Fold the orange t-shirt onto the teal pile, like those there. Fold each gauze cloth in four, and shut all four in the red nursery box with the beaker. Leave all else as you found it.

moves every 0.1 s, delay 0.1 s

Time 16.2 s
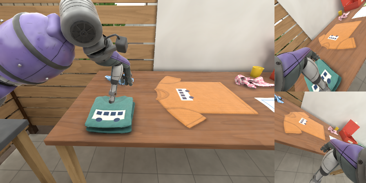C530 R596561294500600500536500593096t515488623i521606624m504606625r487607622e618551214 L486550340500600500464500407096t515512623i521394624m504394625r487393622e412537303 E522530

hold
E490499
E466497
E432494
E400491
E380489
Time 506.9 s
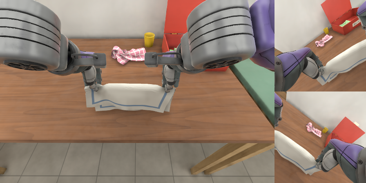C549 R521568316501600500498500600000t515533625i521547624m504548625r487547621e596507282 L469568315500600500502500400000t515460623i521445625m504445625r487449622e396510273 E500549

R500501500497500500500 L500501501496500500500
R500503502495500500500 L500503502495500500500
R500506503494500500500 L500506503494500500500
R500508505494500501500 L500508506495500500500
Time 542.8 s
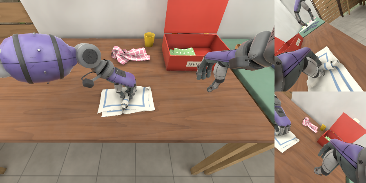C549 R554573325500600500480500598039t515519625i521574625m504574625r487575621e620519255 L488603332500600500401500485002t515463625i521445625m504449626r488452622e409535287 E500549

Lt501488496i500505498m500503498
Lt501483495i500508498m500503498
Lt502482494i499508497m500504498
hold
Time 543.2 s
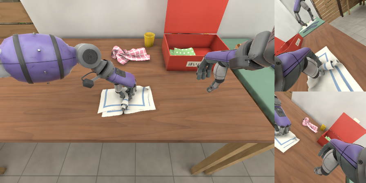C549 R554573325500600500480500598039t515519625i521574625m504574625r487575621e620519255 L488603332500600500401500485000t515463625i521446625m504449625r488452622e409535287 E500549

Lm501505498
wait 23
L500503499
L500502499
L500500500
L500496500
L500493500
L500491499
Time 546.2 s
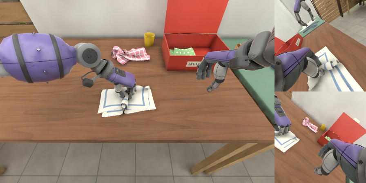C549 R554573325500600500480500598039t515519625i521574625m504574625r487575621e620519255 L488602332500600500401500485000t515462625i520447625m504448626r488452622e409534287 E500549

L500490499
L500490500
L500488501
L500487500e498491499
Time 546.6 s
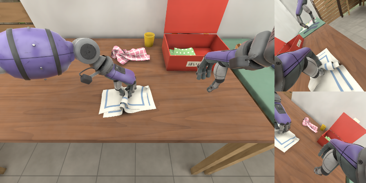C549 R554573325500600500480500598039t515519625i521574625m504574625r487575621e620519255 L488598332500600500401500485000t515462625i520446625m504448626r488452622e408533286 E500549

L500486500e498490499
L500485500e498491499
L500484500e500492500
L500483500
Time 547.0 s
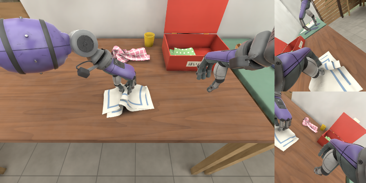C549 R554573325500600500480500598039t515519625i521574625m504574625r487575621e620519255 L488592332500600500401500485000t515462625i520446625m504448626r488452622e407529286 E500549

L500482500
L500483500
L500482500
L500482500
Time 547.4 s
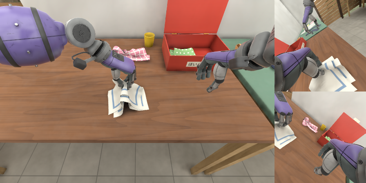C549 R554574325500600500480500598039t515519625i521574625m504574625r487575621e620519255 L488585332500600500401500485000t515462625i520446625m504448626r488453622e407526286 E500549

L500482500
L500482500
L499482500e500488499
L499482500
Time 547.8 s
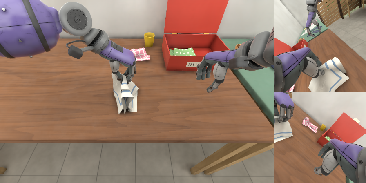C549 R554573325500600500480500598039t515519625i521574625m504574625r487575621e620519255 L488578332500600500401500485000t515462625i520446625m504448626r488453622e407523285 E500549

L498482501
L497482501
L496481502500499500500
L495483501
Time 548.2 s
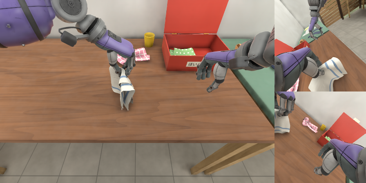C549 R554573325500600500480500598039t515519625i521574625m504574625r487575621e620519255 L487570332500600500401500485000t515462625i520446625m504448626r488453622e406519285 E500549

L496485501
L497489501
hold
hold
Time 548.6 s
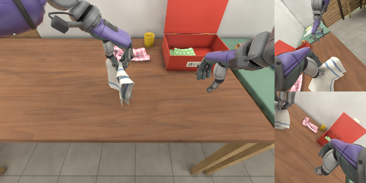C549 R554573325500600500480500598039t515519625i521574625m504574625r487575621e620519255 L486564333500600500401500484000t515462625i520446625m504448626r488453622e406517284 E500549

hold
hold
hold
L501500500
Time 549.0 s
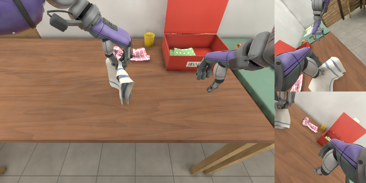C549 R554573325500600500480500598039t515519625i521574625m504574625r487575621e620519255 L486564333500600500401500484000t515462625i520446625m504448626r488453622e406517284 E500549

hold
hold
hold
hold
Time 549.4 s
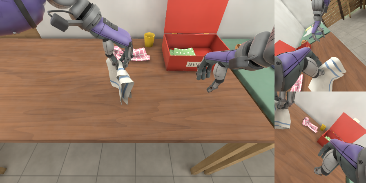C549 R554573325500600500480500598039t515519625i521574625m504574625r487575621e620519255 L486564333500600500401500484000t515462625i520446625m504448626r488453622e406517284 E500549

hold
hold
hold
hold
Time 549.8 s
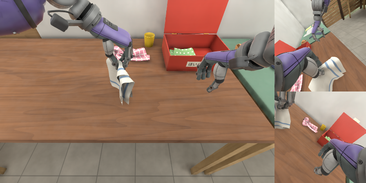C549 R554573325500600500480500598039t515519625i521574625m504574625r487575621e620519255 L486564333500600500401500484000t515462625i520446625m504448626r488453622e406517284 E500549

hold
hold
L496500501
L491499502500499500500
L484498503
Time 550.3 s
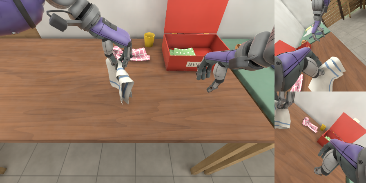C549 R554574325500600500480500598039t515519625i521574625m504574625r487575621e620519255 L485564333500600500401500484000t515462625i520446625m504448626r488453622e405517284 E500549

L479496503500499500500
L477496504500499500500e489498490
L477496504500498500500
L477496504
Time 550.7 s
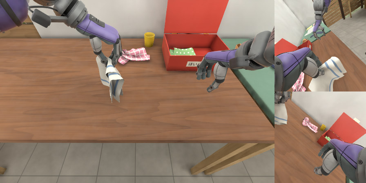C549 R554573325500600500480500598039t515519625i521574625m504574625r487575621e620519255 L478562334500600500402500483000t515462625i520446625m504448626r488453622e402517281 E500549

L477495504500499500500
L477496504500499500500
L477496504500498500500
L477496504
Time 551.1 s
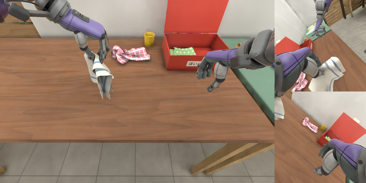C549 R554573325500600500480500598039t515519625i521574625m504574625r487575621e620519254 L467560335500600500402500480000t515462625i520446625m504448626r488453622e397517277 E500549

L477496504e493497492
L477497504500499501500
L477496504500498500500
L477497504
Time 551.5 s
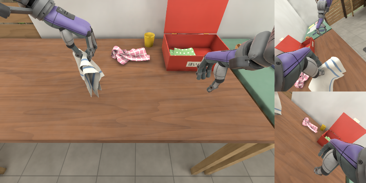C549 R554573325500600500480500598039t515519625i521574625m504574625r487575621e620519255 L457559337500600500402500479000t515462625i520446625m504448626r488453622e394517274 E500549

L477496504500498500500
L477496504
L478496504500499501500
L477496504500499501500
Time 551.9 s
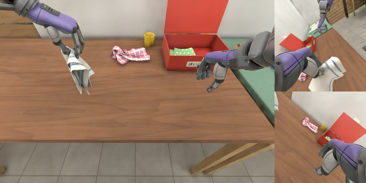C549 R554573325500600500480500598039t515519625i521574625m504574625r487575621e620519255 L449557338500600500403500476000t515462625i520446625m504448626r488453622e392518271 E500549

L477496504500498500500
L477496504
L478496504500499500500e498496496
L482497503e498496496
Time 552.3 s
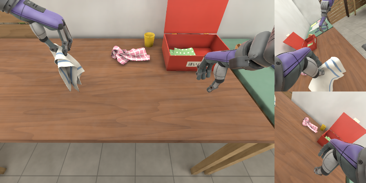C549 R554573325500600500480500598039t515519625i521574625m504574625r487575621e620519255 L438556340500600500403500475000t515462625i520446625m504448626r488453622e391519269 E500549

L488498502500499500500
L494499501
hold
L500500500
